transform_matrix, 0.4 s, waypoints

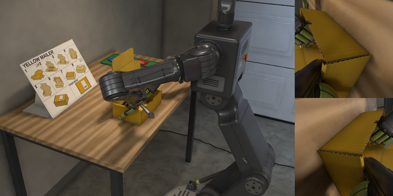R 435 -141 829, 64 -14 -76, -2 98 -19, 33, tips 15 23 125, 21 72 125, 4 71 125, -12 71 121, -28 77 110. L 432 113 827, 64 20 -74, -6 98 21, 32, tips 15 -24 125, 21 -71 126, 4 -70 125, -13 -70 122, -28 -73 109. Base. Camera -249 1250 1655, 38 -79 -48, -90 -44 1
right matrix: -0.770 -0.016 0.638 0.435 -0.132 0.982 -0.136 -0.141 -0.624 -0.189 -0.758 0.829; gripper: 0.033; thumb: 0.015 0.023 0.125; index: 0.021 0.072 0.125; middle: 0.004 0.071 0.125; ring: -0.012 0.071 0.121; little: -0.028 0.077 0.110
left matrix: -0.765 -0.058 0.641 0.432 0.094 0.975 0.199 0.113 -0.637 0.213 -0.741 0.827; gripper: 0.032; thumb: 0.015 -0.024 0.125; index: 0.021 -0.071 0.126; middle: 0.004 -0.070 0.125; ring: -0.013 -0.070 0.122; little: -0.028 -0.073 0.109
base: 0.000 0.000 0.000

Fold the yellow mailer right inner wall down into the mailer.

right matrix: -0.768 -0.015 0.640 0.431 -0.137 0.981 -0.141 -0.142 -0.625 -0.196 -0.755 0.843; gripper: 0.096; thumb: 0.015 -0.011 0.123; index: 0.021 0.105 0.125; middle: 0.004 0.106 0.125; ring: -0.012 0.105 0.122; little: -0.028 0.101 0.104
left matrix: -0.764 -0.058 0.642 0.422 0.094 0.975 0.200 0.114 -0.638 0.213 -0.740 0.864; gripper: 0.060; thumb: 0.015 -0.009 0.125; index: 0.021 -0.085 0.126; middle: 0.004 -0.084 0.125; ring: -0.013 -0.085 0.122; little: -0.027 -0.086 0.109
